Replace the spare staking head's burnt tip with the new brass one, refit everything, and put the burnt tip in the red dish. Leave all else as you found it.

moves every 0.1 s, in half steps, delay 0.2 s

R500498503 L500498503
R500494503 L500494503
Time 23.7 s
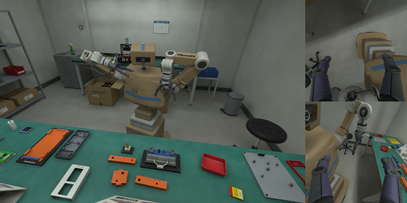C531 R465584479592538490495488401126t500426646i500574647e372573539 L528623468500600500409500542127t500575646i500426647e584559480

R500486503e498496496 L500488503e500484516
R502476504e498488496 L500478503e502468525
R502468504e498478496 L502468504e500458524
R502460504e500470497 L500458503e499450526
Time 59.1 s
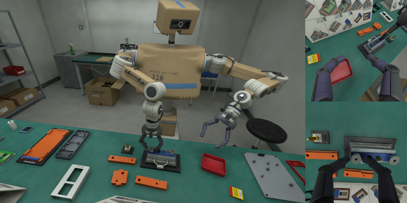C531 R504640368500600500594500466031t500476646i500523646e469551404 L571620364440570462429474566058t500538646i500463647e660569418

R499496504500620500500
R497498503500614500500e506504500
R495498503500570500500
R497496503499524499500
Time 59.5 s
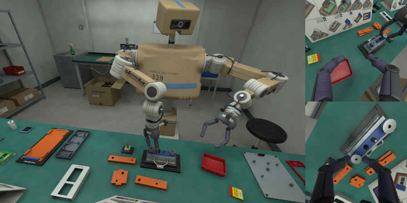C531 R505640368500600500532500405031t500476646i500523646e469552404 L571620364440570462429474566058t500538646i500463647e660569418

hold
R499498504500500500500
R497498503
hold
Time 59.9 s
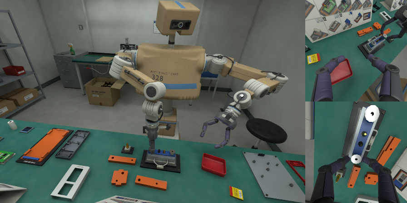C531 R504640368501600500512500401031t500476646i500523646e468551404 L571620364440570462429474566058t500538646i500463647e660569418

Rt500504500i500495500
R496502504
R496506504t500504500
R498506506t500504499i500492498
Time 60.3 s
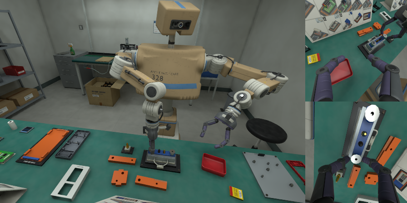C531 R504640368500600500512500401027t500478646i500521647e468552404 L571620364440570462429474566058t500538646i500463647e660569418

R499502504500492500500t500511495i500480492
R499498504500450500500t500518492i500470486
R499498504500406500500t500518492i500470485
R499498504500382500500t500519492i500469485
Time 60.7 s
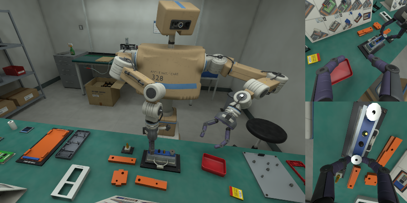C531 R504641368500600500519500402022t500481645i500520646e468552404 L571620364440570462429474566058t500538646i500463647e660569418

R498496506500378500500i500470486e516470506
R498496506500378500500
R498496506500380500500e509490502
R498496506500378500500e503504500
